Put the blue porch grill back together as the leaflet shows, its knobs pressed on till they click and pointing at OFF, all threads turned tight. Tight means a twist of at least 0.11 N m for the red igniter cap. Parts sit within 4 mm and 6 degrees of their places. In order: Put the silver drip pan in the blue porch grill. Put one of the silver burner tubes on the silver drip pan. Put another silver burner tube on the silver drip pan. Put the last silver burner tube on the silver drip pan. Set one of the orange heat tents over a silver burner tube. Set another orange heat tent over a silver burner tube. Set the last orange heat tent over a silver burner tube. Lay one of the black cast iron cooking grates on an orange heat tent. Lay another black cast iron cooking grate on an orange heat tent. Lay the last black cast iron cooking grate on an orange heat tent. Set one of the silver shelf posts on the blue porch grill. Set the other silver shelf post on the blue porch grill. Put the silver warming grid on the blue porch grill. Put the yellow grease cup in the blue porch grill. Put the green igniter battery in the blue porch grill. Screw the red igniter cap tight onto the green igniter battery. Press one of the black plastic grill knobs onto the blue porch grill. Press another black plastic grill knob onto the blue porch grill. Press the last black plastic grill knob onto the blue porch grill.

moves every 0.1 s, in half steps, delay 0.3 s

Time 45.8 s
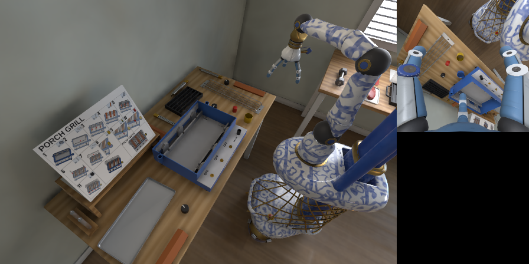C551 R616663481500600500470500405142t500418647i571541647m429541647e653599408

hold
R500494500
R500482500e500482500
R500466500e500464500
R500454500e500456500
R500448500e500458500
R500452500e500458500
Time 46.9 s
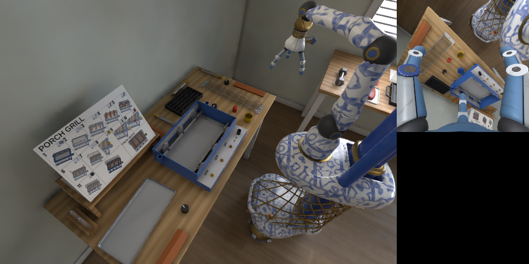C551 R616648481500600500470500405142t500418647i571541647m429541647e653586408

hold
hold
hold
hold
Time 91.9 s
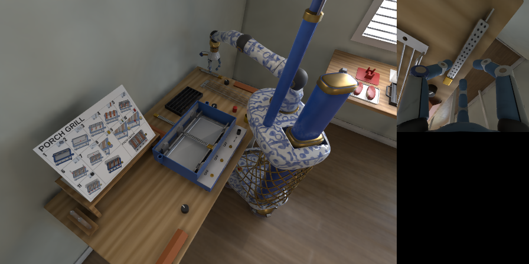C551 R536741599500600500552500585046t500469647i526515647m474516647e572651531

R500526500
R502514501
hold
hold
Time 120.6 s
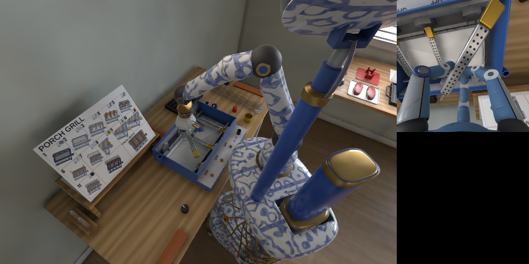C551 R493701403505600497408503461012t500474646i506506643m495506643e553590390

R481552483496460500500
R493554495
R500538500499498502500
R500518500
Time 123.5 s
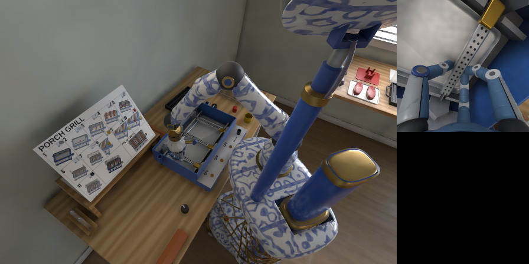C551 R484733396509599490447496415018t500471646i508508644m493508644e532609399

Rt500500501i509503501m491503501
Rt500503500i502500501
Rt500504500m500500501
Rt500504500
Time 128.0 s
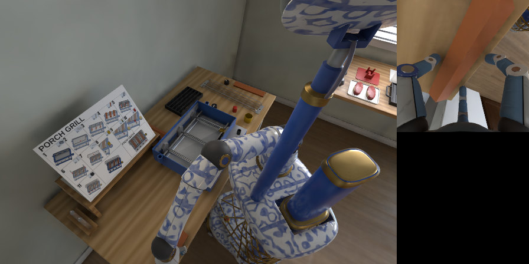C551 R480749283500600500585500447093t500445647i547527647m453527647e519640339

Rt500503500i497498501m502498501
Rt500505500i495497501m505497501
hold
Rt500504500
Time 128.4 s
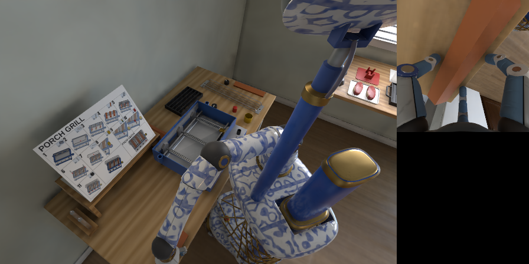C551 R480749283501600499585499447093t500445647i547527646m453527646e519641339

Rt500505500m505498500
hold
Rt500505500i499500500m501500500
Rt500501500
Rt500504499i494497500m506496500
Rt500508499i488493500m512493500
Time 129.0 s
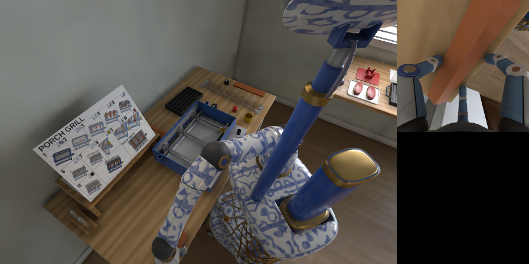C551 R480749283500600499585499447089t500450647i547527646m454527646e519641339

Rt500512499i483490499m517490499
Rt500510499m516491499
Rt500512498i484491498m516491498
Rt500514498m513491498
Ri490492499m511491498
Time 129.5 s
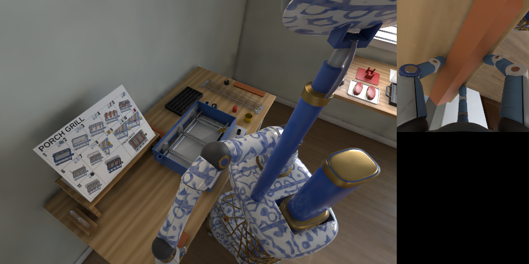C551 R480749283501600499585499447073t500456646i539523646m461523646e519641339

R501510503m509490498
R501502503i493491499
R501490503i494490499m507489499
R502482501
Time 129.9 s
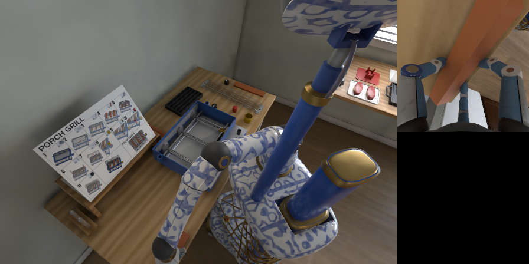C551 R480749283500600499585500447066t500457646i534522645m467522645e519641339

R500476500i496490498m504489498
R500472500
R500472500
R502480501i497490498m503489498
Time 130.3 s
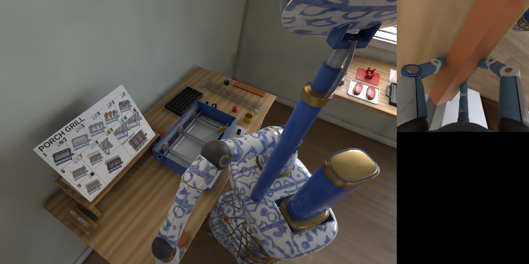C551 R481746283500600500585500447065t500456647i533521646m468521646e520639339

R500488500
Ri498489498
hold
Ri499490499m502489498
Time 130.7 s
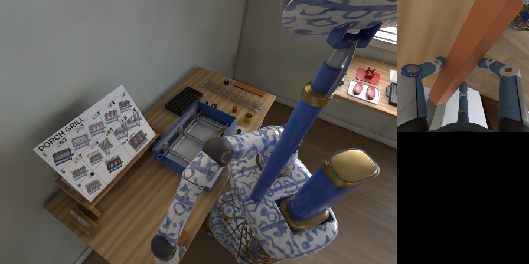C551 R481742283500600500585500447065t500455647i533520646m468520646e520636340

Ri491494498m509493497
hold
hold
R502484527500510500500
R503470555500522500500i496492498m506491498
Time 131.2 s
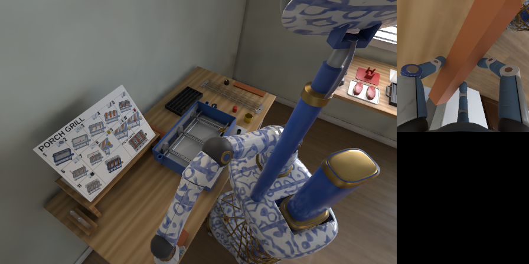C551 R480742283500600500585500447064t500455647i532520646m469521646e520636340

R505458578500530500500e513432542
R506454585500534500500e519428547
R506450589500538500500i496491498m504490498
R505450591501538498500
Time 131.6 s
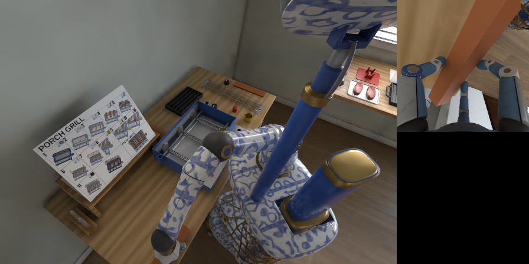C551 R481738291500600499579500438062t500456647i530521646m471521645e521627346

R505450591503538499500
R505452591503538499500
R505450591500536500500i497490498
R505450593500536500500i494493498m507493498
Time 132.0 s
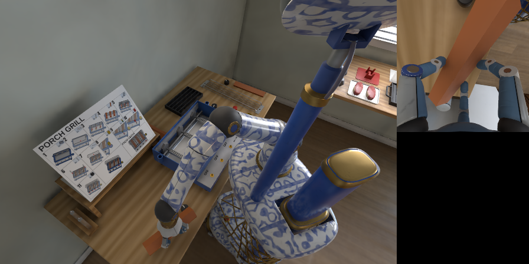C551 R482728310500600499559499419062t500456647i530521645m471521645e527612358

R505452591501538498500
R505452591501538498500
R505454591501536498500m505491498
R507456592501536498500
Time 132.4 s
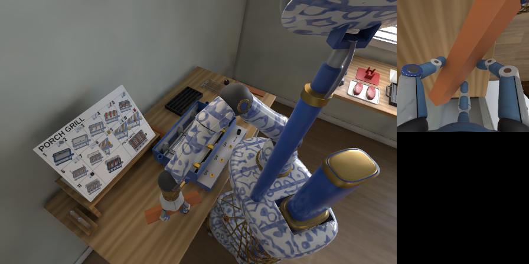C551 R483719328499600499538500407062t500456647i530521645m471521645e533604366

R507462594502538501500
R505468597502540501500
R506474600501542498500
R506482600501542498500
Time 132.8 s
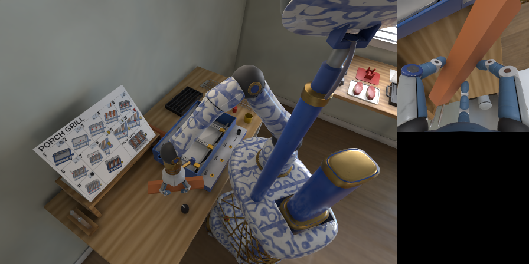C551 R484708350499600499507499400061t500456647i529521645m472521645e544594377

R506488600500540500500
R506494600500540500500
R506500600500540500500
R505508591502538501500
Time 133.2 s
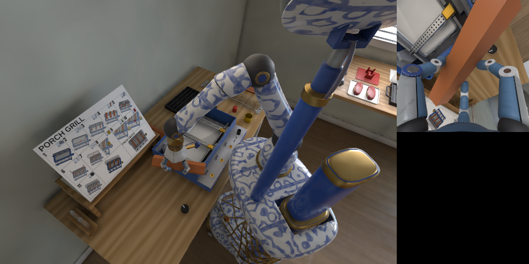C551 R485704372499600499475499403061t500456647i529521645m472521645e549591384

R504528558503524499500i496492498m504490498e485510511
R503542525501510498500
R500534504
R502518501
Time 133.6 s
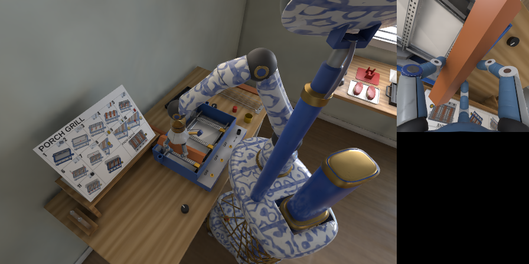C551 R486705392499600500449499414061t500456647i529521645m472521645e549592389

R500506500502500501500
R500500500
hold
hold
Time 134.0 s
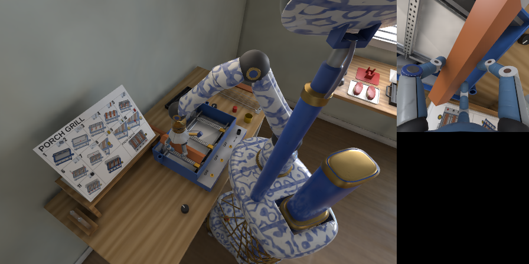C551 R486711393500600499448499415061t500456647i529521645m471521645e546593390

hold
R499512502498500499500
R498526504497498497500i497491498
R498534504
R499534502
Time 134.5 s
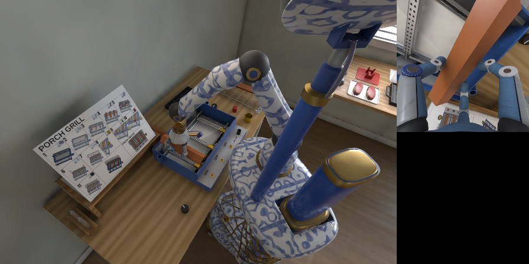C551 R486712393499600500447500415061t500456647i529521645m471521645e546594390

R503536499
R500538500
R500538500
R500534500
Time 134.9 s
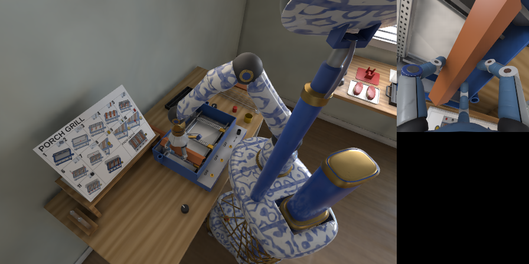C551 R486719394501600499448499415061t500456647i529521645m471521645e541598392

R501520498
hold
hold
R502498501
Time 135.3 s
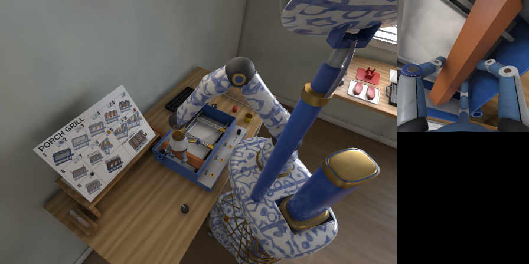C551 R486727394501600499448499415061t500456647i529521645m471521645e537602393

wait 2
Rt500511498i497495499m504494499
Rt500504500i499498500m501497500
Rt500499500i501500500m499500500
Rt500499500i501500500m499500500
Rt500498500i502500500m498501500
Rt500498500i503501500m498501500
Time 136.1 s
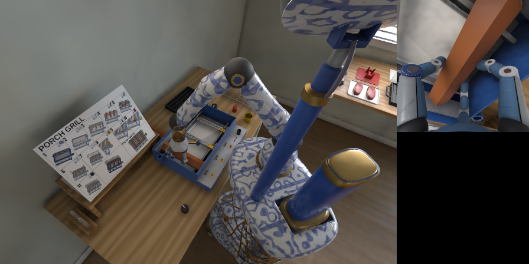C551 R486727394501600499448499415064t500454647i530522645m470522645e537602393

Rt500495500i508503500m492503500
R500500500t500492500i515505501m485505501
Rt500495500i515504501m487504501
Rt500499500i508502501m492502501
Ri502500500m497500500
hold
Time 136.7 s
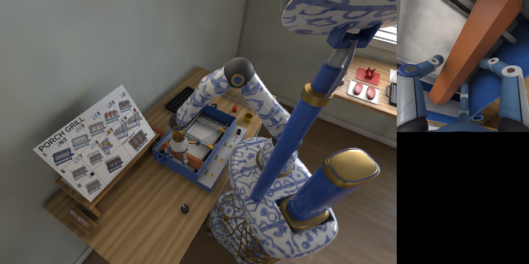C551 R486727394501600499448499415082t500447647i540526646m460525646e537602393

R499498497
hold
R499498497
hold
hold
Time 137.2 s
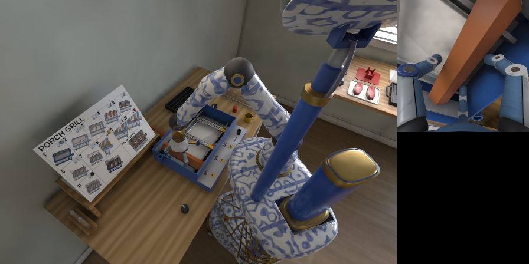C551 R486727394501600499448499415088t500448647i545527646m455526646e537602393

hold
R502470501t500497499i503501500m497501500
R507440505
R531432519t500498500
R553440535499500502500
